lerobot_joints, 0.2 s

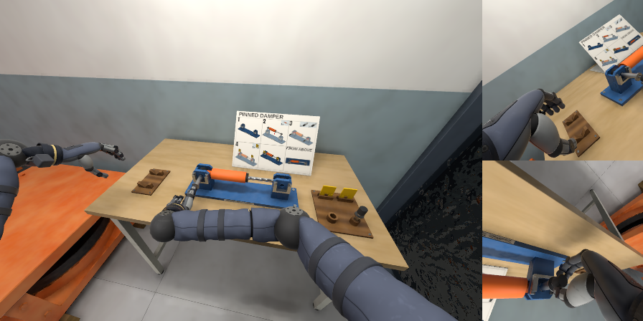R joints 65 -15 -91 77 7 -84 -64, 554 199 103, 99 -12 3, 8 41 -91, 16, tips 15 32 124, 24 64 125, 5 62 125, -10 43 56, -22 42 51. L joints 31 57 5 81 86 -74 -27, 580 478 202, 26 -25 -93, -88 34 -34, 62, tips 15 -9 124, 21 -86 125, 4 -85 125, -13 -86 121, -27 -88 109. Torso joints 663. Head 1 37. Camera 138 2 569, 80 2 -60, 2 -100 0
{"right_j1.pos": 64.5, "right_j2.pos": -15.5, "right_j3.pos": -91.4, "right_j4.pos": 77.2, "right_j5.pos": 6.7, "right_j6.pos": -83.8, "right_j7.pos": -64.2, "right_grip.pos": 17, "right_thumb_x.pos": 15.0, "right_thumb_y.pos": 32.1, "right_thumb_z.pos": 124.3, "right_index_x.pos": 23.6, "right_index_y.pos": 64.2, "right_index_z.pos": 125.3, "right_middle_x.pos": 5.4, "right_middle_y.pos": 62.4, "right_middle_z.pos": 125.1, "right_ring_x.pos": -9.9, "right_ring_y.pos": 43.4, "right_ring_z.pos": 55.6, "right_little_x.pos": -21.8, "right_little_y.pos": 41.6, "right_little_z.pos": 50.8, "left_j1.pos": 31.0, "left_j2.pos": 57.3, "left_j3.pos": 5.5, "left_j4.pos": 81.2, "left_j5.pos": 85.5, "left_j6.pos": -74.0, "left_j7.pos": -27.0, "left_grip.pos": 64, "left_thumb_x.pos": 15.3, "left_thumb_y.pos": -8.7, "left_thumb_z.pos": 124.1, "left_index_x.pos": 20.9, "left_index_y.pos": -85.6, "left_index_z.pos": 125.3, "left_middle_x.pos": 4.1, "left_middle_y.pos": -85.5, "left_middle_z.pos": 125.0, "left_ring_x.pos": -12.5, "left_ring_y.pos": -85.9, "left_ring_z.pos": 121.5, "left_little_x.pos": -27.2, "left_little_y.pos": -88.0, "left_little_z.pos": 108.8, "t1.pos": 663.0, "pan.pos": 1.3, "tilt.pos": 37.0}

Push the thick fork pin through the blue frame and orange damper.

{"right_j1.pos": 64.6, "right_j2.pos": -15.0, "right_j3.pos": -91.0, "right_j4.pos": 76.1, "right_j5.pos": 6.4, "right_j6.pos": -82.2, "right_j7.pos": -65.0, "right_grip.pos": 1, "right_thumb_x.pos": 16.1, "right_thumb_y.pos": 52.6, "right_thumb_z.pos": 117.3, "right_index_x.pos": 22.0, "right_index_y.pos": 52.6, "right_index_z.pos": 121.8, "right_middle_x.pos": 5.5, "right_middle_y.pos": 52.8, "right_middle_z.pos": 121.3, "right_ring_x.pos": -10.1, "right_ring_y.pos": 42.8, "right_ring_z.pos": 55.8, "right_little_x.pos": -21.5, "right_little_y.pos": 41.6, "right_little_z.pos": 50.8, "left_j1.pos": 30.9, "left_j2.pos": 57.3, "left_j3.pos": 5.5, "left_j4.pos": 81.3, "left_j5.pos": 85.5, "left_j6.pos": -74.0, "left_j7.pos": -27.0, "left_grip.pos": 64, "left_thumb_x.pos": 15.4, "left_thumb_y.pos": -8.8, "left_thumb_z.pos": 124.1, "left_index_x.pos": 20.9, "left_index_y.pos": -86.1, "left_index_z.pos": 125.2, "left_middle_x.pos": 4.1, "left_middle_y.pos": -85.9, "left_middle_z.pos": 124.9, "left_ring_x.pos": -12.5, "left_ring_y.pos": -85.6, "left_ring_z.pos": 121.5, "left_little_x.pos": -27.2, "left_little_y.pos": -88.0, "left_little_z.pos": 108.8, "t1.pos": 663.3, "pan.pos": 1.4, "tilt.pos": 37.0}
